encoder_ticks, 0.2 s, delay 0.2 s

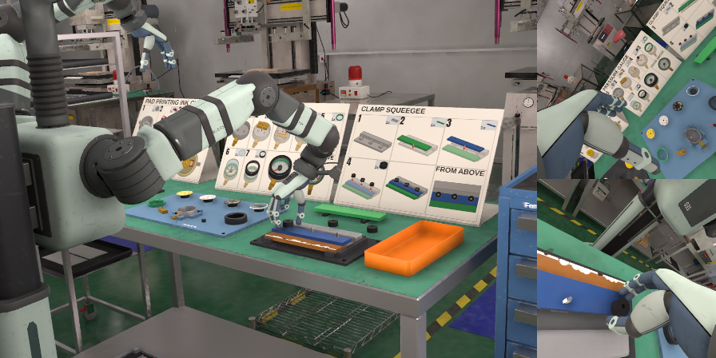R joints 119 16 -1 68 -46 -83 -115, 483 -245 848, 0 0 -100, -83 55 0, 35, tips 13 16 104, 20 63 105, 5 63 106, -8 34 53. L joints 170 17 56 86 75 -41 -27, 442 122 1218, 0 0 -100, -100 0 0, 81, tips 13 10 103, 18 -89 104, 3 -89 105, -11 -90 102. Torso joints 627. Base. Camera -610 -1126 1298, 74 63 -24, 64 -77 -6
3403,2233,2035,2824,1526,1109,739,35,13,16,104,20,63,105,5,63,106,-8,34,53,3978,2241,2689,3027,2896,1576,1735,81,13,10,103,18,-89,104,3,-89,105,-11,-90,102,627,0,0,2048

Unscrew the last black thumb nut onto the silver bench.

3564,2346,2000,3096,1703,1493,1005,35,13,16,104,20,63,105,5,63,106,-8,34,55,3978,2240,2688,3024,2897,1575,1733,81,13,10,103,18,-89,104,3,-89,105,-11,-90,102,627,0,0,2048
